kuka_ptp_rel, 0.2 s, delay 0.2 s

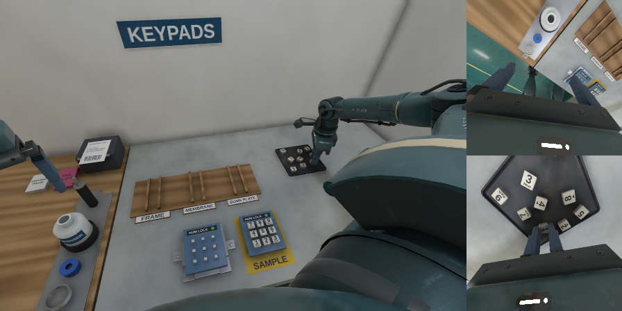R joints 75 86 -103 73 -83 63 -55, 343 -628 24, 0 -1 -100, 64 -77 1, 17. L joints 100 29 -85 97 -80 99 -111, 452 95 273, 0 0 -100, 0 -100 0, 110. Torso joints 386. Base. Head -39 42. Camera 95 -52 541, 58 -46 -67, -62 -78 0

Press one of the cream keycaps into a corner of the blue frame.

R: PTP_REL {A1 1.20, A2 2.84, A3 1.97, A4 8.28, A5 -3.45, A6 2.65, A7 5.00}
R: GRIP(8.9)
